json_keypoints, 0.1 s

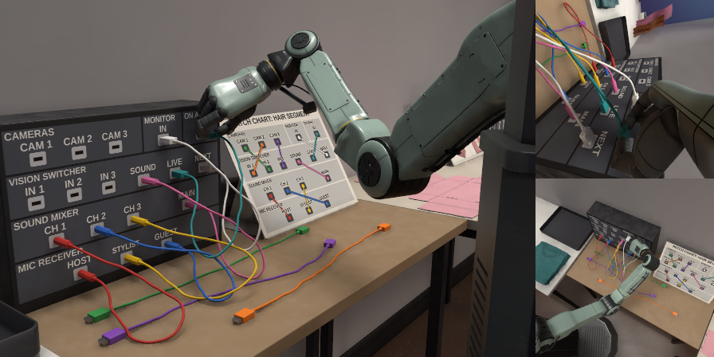R 525 545 1035, 34 63 -69, -86 51 4, 7, tips 23 38 129, 24 72 131, 8 54 75, -13 52 67. Base. Camera -597 243 1205, 96 15 -22, 16 -99 0
{"arm": {"points": [483.8, 468.6, 1118.3, 536.4, 537.8, 1034.5, 513.6, 551.4, 1035.6], "thumb": [22.9, 37.7, 128.6], "index": [23.8, 72.5, 131.1], "middle": [8.1, 54.3, 74.6], "ring": [-13.5, 52.4, 66.6]}, "base": [0.0, 0.0, 0.000]}

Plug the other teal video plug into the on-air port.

{"arm": {"points": [485.8, 471.6, 1118.0, 535.6, 542.6, 1034.4, 518.4, 552.8, 1035.2], "thumb": [23.2, 46.5, 125.5], "index": [25.9, 61.5, 124.5], "middle": [8.0, 54.3, 74.5], "ring": [-13.4, 52.0, 67.0]}, "base": [0.1, 0.0, 0.000]}
